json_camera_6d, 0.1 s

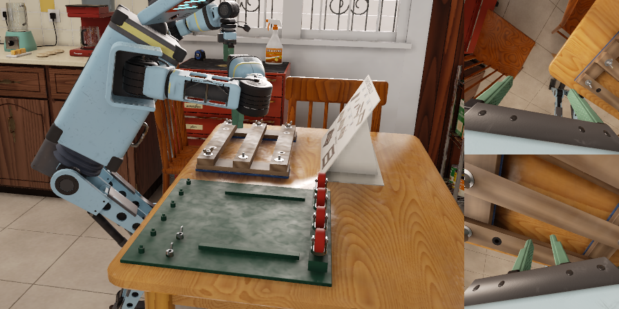R 19 -112 1765, -1 94 33, 40 31 -87, 34. L -16 -401 2108, -1 94 33, 18 33 -93, 110. Base. Camera 1338, 2 -94 -33
{"right": {"position": [0.019, -0.112, 1.765], "rotation": [0.918, -0.117, 0.379, 0.396, 0.306, -0.866], "gripper": 0.034}, "left": {"position": [-0.016, -0.401, 2.108], "rotation": [0.983, -0.051, 0.178, 0.185, 0.330, -0.926], "gripper": 0.110}, "base": [0.000, 0.000, 0.000]}

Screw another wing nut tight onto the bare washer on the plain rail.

{"right": {"position": [0.020, -0.111, 1.764], "rotation": [0.918, -0.117, 0.379, 0.397, 0.306, -0.865], "gripper": 0.034}, "left": {"position": [-0.016, -0.401, 2.107], "rotation": [0.983, -0.051, 0.178, 0.185, 0.331, -0.925], "gripper": 0.110}, "base": [0.000, -0.027, 0.018]}
